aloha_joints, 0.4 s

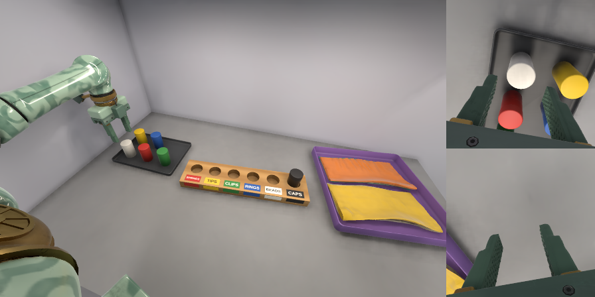R joints 129 58 -124 123 -110 88 -64, 433 -271 908, 1 -1 -100, -99 -14 -1, 45. L joints 43 83 -25 80 122 -117 -44, 424 615 910, 0 0 -100, 97 24 0, 54. Torso joints 246. Base. Head 32 41. Camera 178 44 1288, 64 39 -66, 52 -85 0
[0.753, 1.452, -0.438, 1.393, 2.135, -2.037, -0.776, 0.49, 2.246, 1.015, -2.160, 2.143, -1.924, 1.539, -1.122, 0.40, 0.246, 0.000, 0.000, 0.000, 0.550, 0.722]

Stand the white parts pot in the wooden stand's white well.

[0.655, 1.434, -0.387, 1.390, 2.084, -1.965, -0.816, 0.49, 2.246, 1.015, -2.160, 2.143, -1.924, 1.539, -1.122, 0.40, 0.246, 0.000, 0.000, 0.000, 0.548, 0.723]
